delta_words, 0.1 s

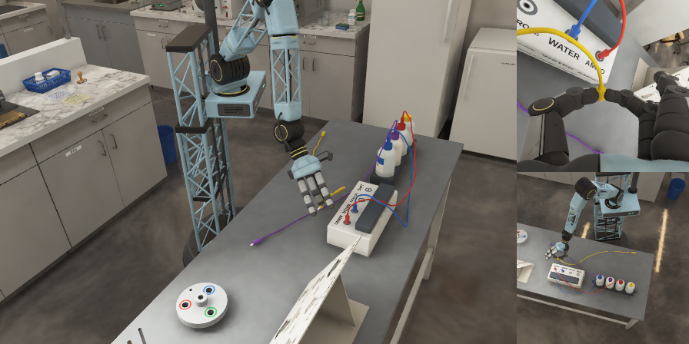R 163 907 1158, 37 74 -57, -19 -54 -82, 7, tips 0 -19 158, 30 95 177, 0 11 161, -30 94 177. Base. Camera 1039, -3 55 83, 100 6 0

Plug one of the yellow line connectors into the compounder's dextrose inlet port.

R right 20 up 7 away 11 cw 6 tipright 7 close 7t500524484i500500500m500463468r500500500 B500500500
